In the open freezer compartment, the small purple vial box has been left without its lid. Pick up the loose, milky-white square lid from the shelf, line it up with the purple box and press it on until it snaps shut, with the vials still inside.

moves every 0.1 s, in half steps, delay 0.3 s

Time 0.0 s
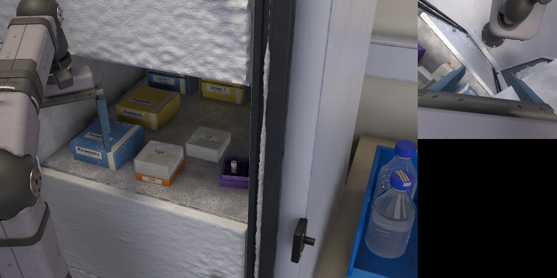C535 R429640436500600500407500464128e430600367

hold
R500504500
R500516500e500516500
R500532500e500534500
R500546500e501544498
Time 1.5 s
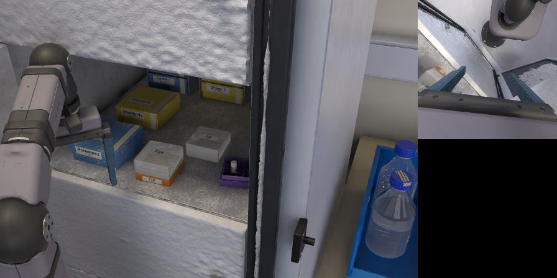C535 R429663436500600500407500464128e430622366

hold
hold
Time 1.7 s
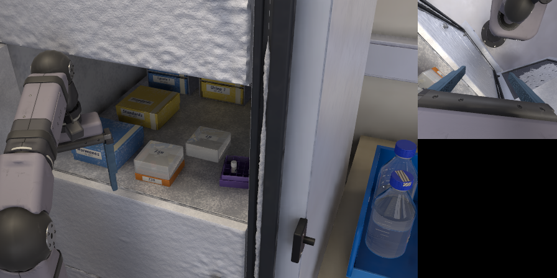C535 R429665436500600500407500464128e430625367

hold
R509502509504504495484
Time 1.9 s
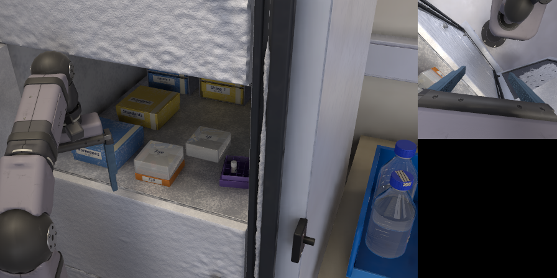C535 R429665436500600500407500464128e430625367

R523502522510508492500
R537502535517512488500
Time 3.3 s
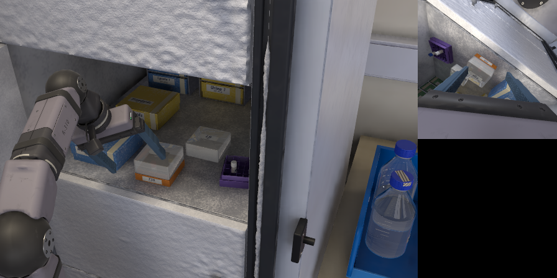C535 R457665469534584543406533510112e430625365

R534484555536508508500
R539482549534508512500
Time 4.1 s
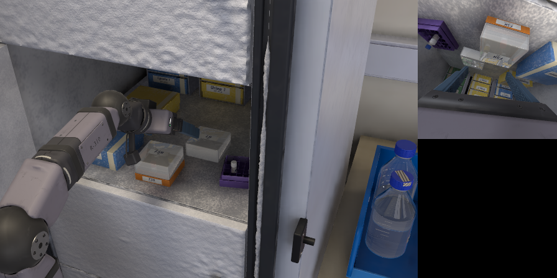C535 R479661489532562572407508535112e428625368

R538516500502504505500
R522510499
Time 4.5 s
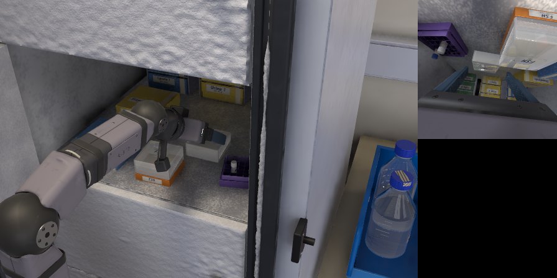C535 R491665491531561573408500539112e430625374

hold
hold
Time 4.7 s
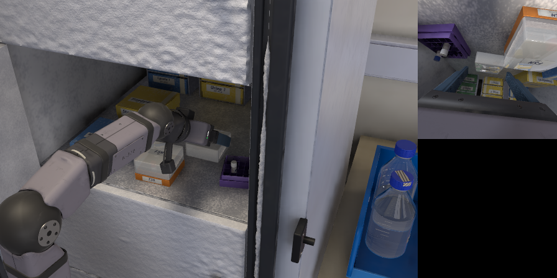C535 R493666491531561573408500539112e430625374

hold
R501508512
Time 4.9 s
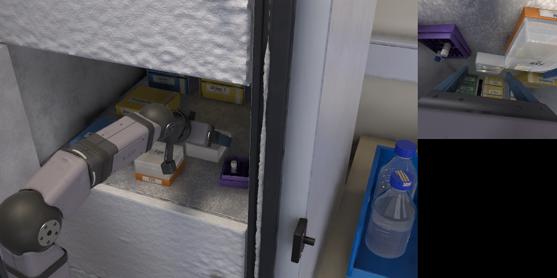C535 R493666491531561573408500539112e431625374

R504518524499500502500
R511528534
R513532539500502500500
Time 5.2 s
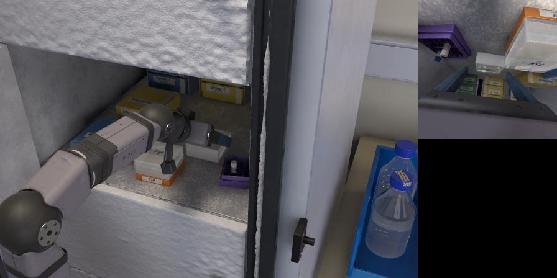C535 R493666491531561573408500539112e431625375

R511530534
R510524527
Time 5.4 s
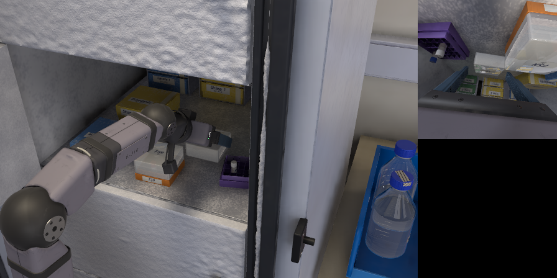C535 R494669495531562572408500539112e433625378

R508516517
R506510511
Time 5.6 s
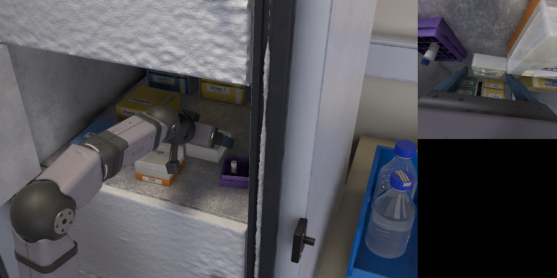C535 R495673499531562572408500540112e435625382

hold
hold
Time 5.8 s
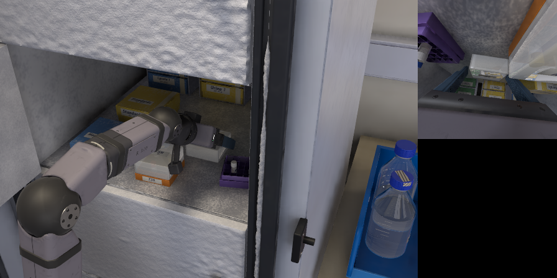C535 R496675501532562572408500540112e436626384

R500500500500502500469
R500500500
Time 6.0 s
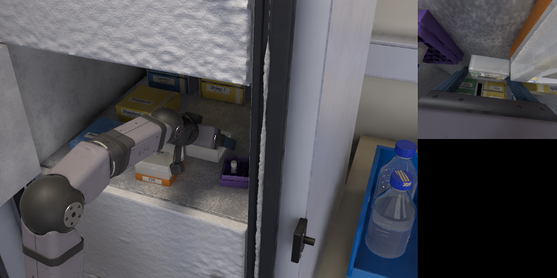C535 R497675502532562572408500540112e436626385

hold
hold
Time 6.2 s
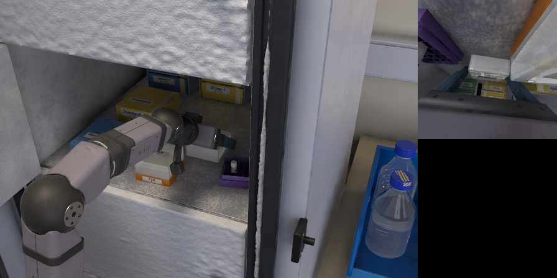C535 R497675501532562572409500541112e436626385

hold
hold
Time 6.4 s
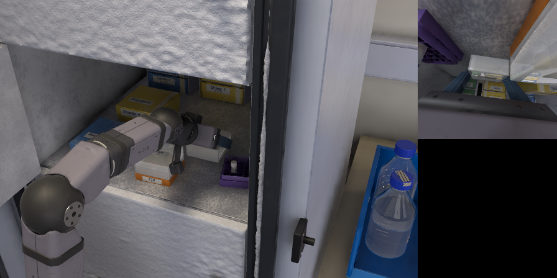C535 R497675502532562572409500541085e436626385

R502492496499504502500
R505484494497510501500
R510474492497518501500
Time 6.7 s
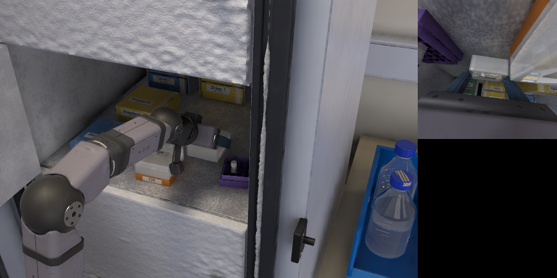C535 R497675502532562572409500541084e436626385

R514466489497526501500
R517464483497532501500
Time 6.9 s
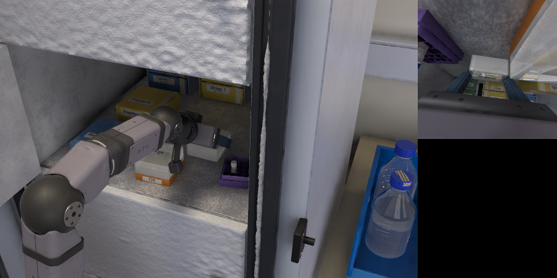C535 R497673501534563570410500544084e436626384

R518464480498534499500
R522468477499536497500
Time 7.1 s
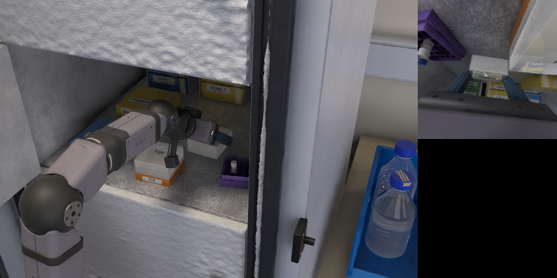C535 R499670500540563566415500552084e436626385

R523472475499536497500
R522478473499536497500
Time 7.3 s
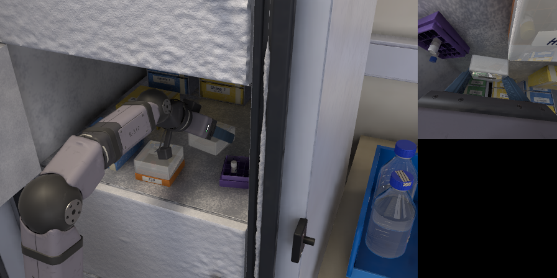C535 R500666497548564560422500562084e435626386

R522480471500536496500
R522484471500536496500
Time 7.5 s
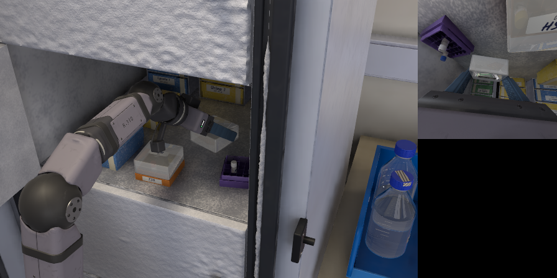C535 R503663495556564553431501572084e435626387

R523488469500536496500
R522490466500536496500
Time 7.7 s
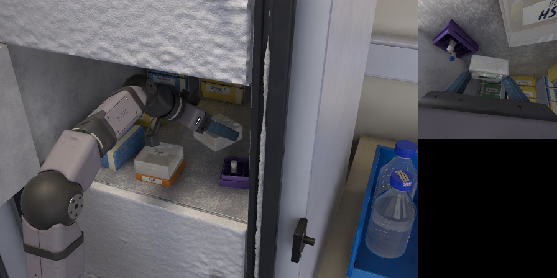C535 R505661491564563545441502581084e435626389

R522492466500536496500
R520494465502536496500
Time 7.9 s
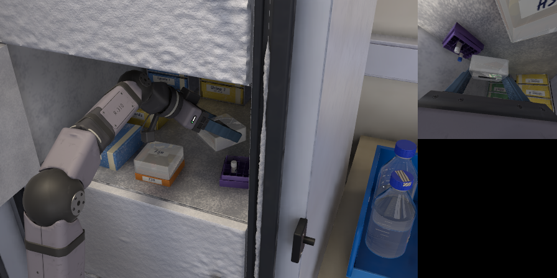C535 R508660488570562536453503588084e436627391

R521496464501536498500
R521498464501536498500
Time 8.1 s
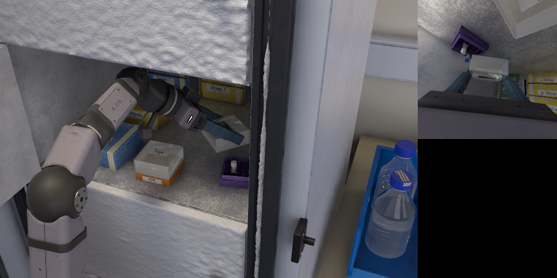C535 R510659484575561526465503594084e436628394

R521500464501536498500
R519502463502536501500
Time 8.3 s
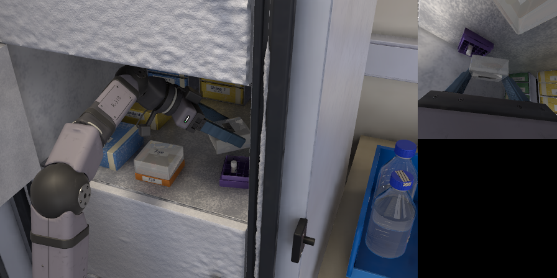C535 R512658480578560516478503597084e437629397

R518504462504534502500
R515506467502530501500
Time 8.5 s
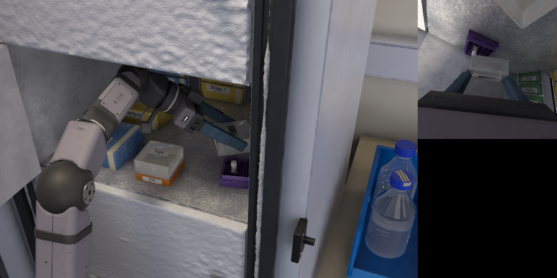C535 R514658477580560506491502600084e438630401

R512508475501524503500
R508506484501516503500
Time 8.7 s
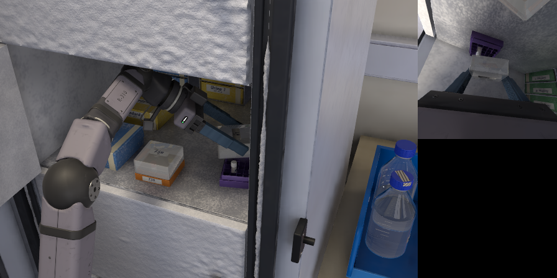C535 R516658473579561496504501600084e439632404

R505504489502510501500
hold
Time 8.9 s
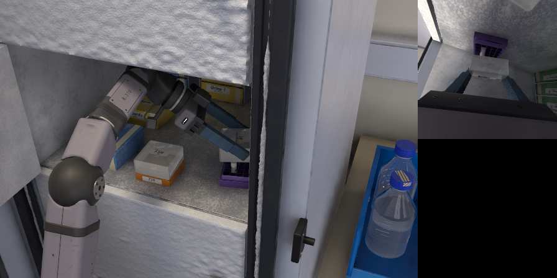C535 R518659470578561489513501599084e440633407

hold
hold
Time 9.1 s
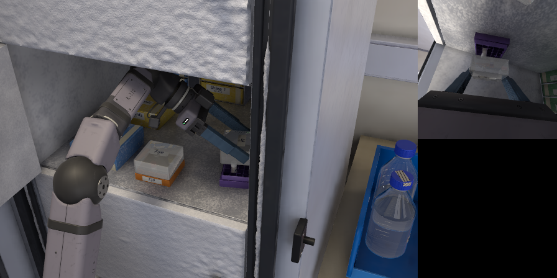C535 R518660468577562486517500598084e441634408

hold
hold
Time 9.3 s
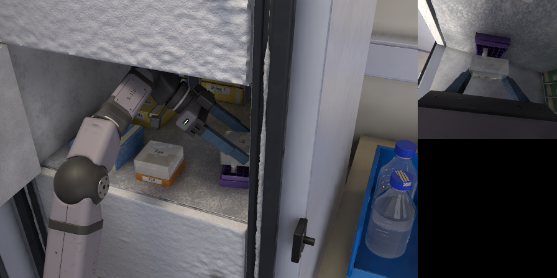C535 R518660468578562486518500598084e441634408

hold
R497510501500502500500
R496518500
R497524501500502500500
R498526499
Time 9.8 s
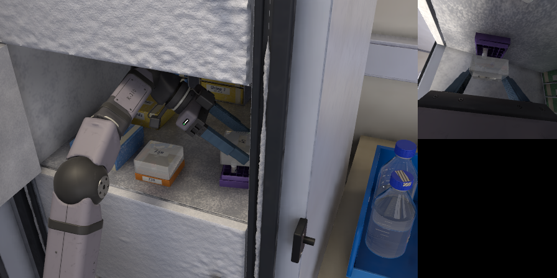C535 R518660468577562486518500598084e441634408

R500522500
R500514500
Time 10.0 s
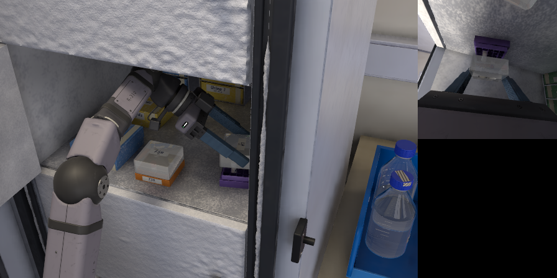C535 R518663468577562485519500598085e441634408

R500508500
hold
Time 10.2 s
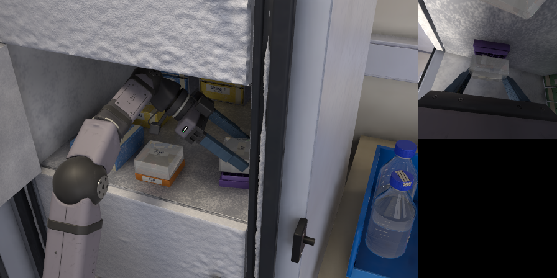C535 R518665468577561485519500598086e441633407

hold
hold
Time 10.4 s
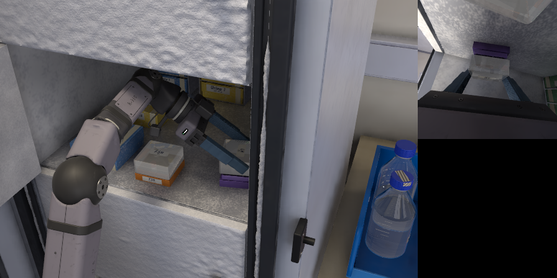C535 R518666468577562485519500598087e441633407

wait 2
R500504500
R500508500
R500510500
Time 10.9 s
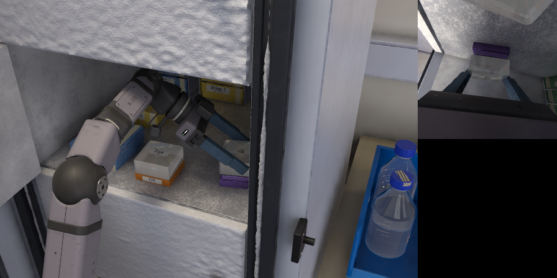C535 R518666468577562485519500598088e441633407

R500512500
R500514500
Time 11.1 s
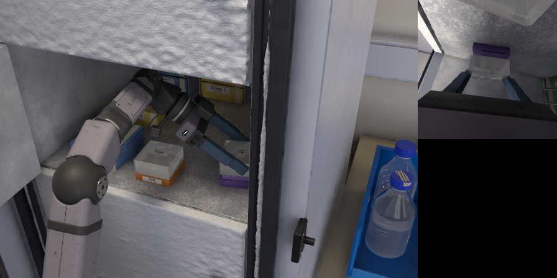C535 R518667468577562485519500598088e441633407

R500514500
R498514499
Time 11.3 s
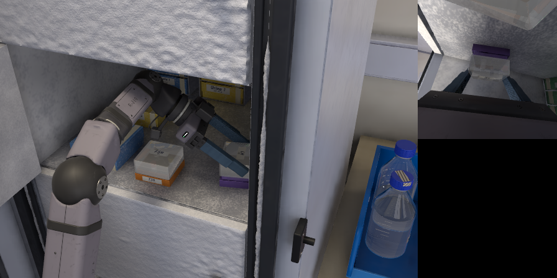C535 R518669468577562485519500598088e441633407

R498514499
R500514500499500502500
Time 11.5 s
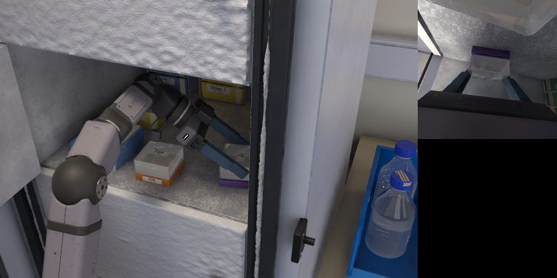C535 R518670468577562485519500598088e441633407

hold
hold
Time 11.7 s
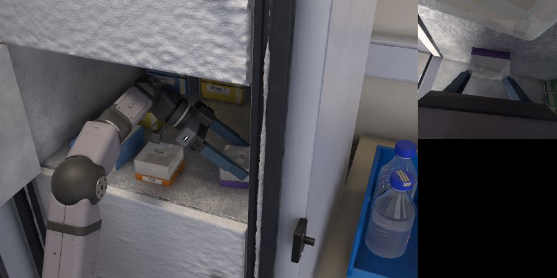C535 R518670468578561485519500598088e440633407

R500508500
R500504500500500500520
hold
R500500500
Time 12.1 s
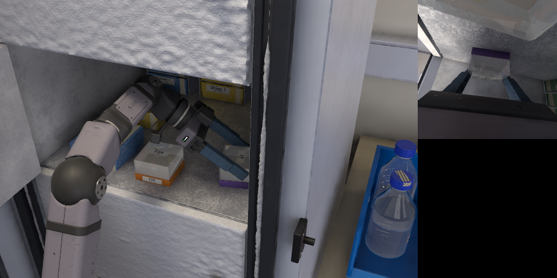C535 R518670468577561485519500598088e441633407

hold
R497498501
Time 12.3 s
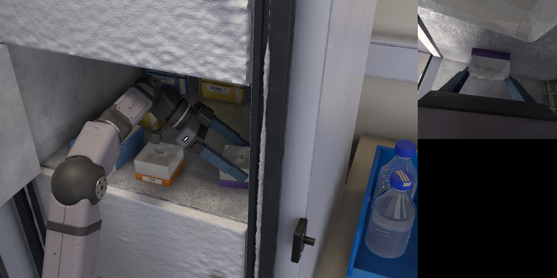C535 R518671468578561485519500598108e440633406

R489488504
R478476505501500498500
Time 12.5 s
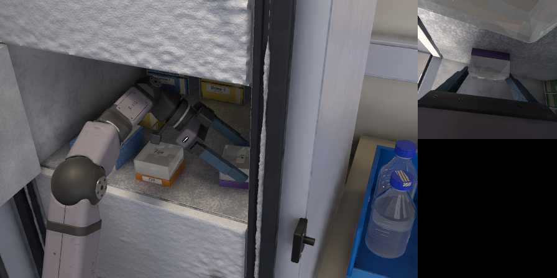C535 R518671468578561485519500598108e440633406

R457462507503500495500
R439456512503500495500
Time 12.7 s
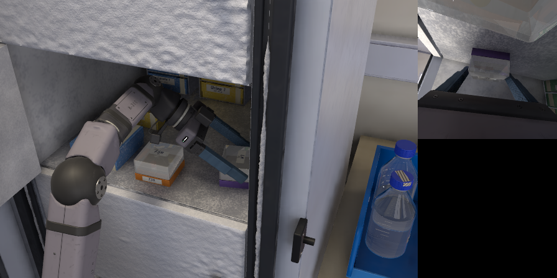C535 R517670469578561485519500598108e440633407

R423458515501500494500
R413468517498502495500
